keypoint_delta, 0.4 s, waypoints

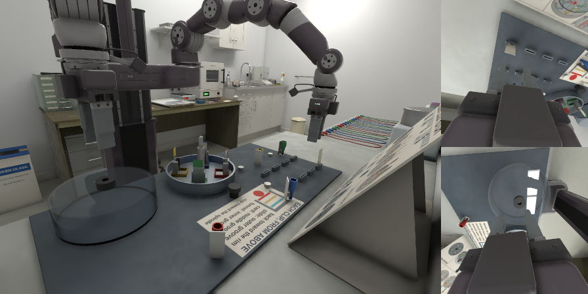R -226 128 385, 0 100 0, -79 0 61, 43. L 308 190 655, -2 100 0, -60 -2 -80, 37. Base. Camera 1129, 1 34 94, 100 -3 0

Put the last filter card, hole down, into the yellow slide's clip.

R500500500499500499499500500 L522509503497500505509500494 B500499500
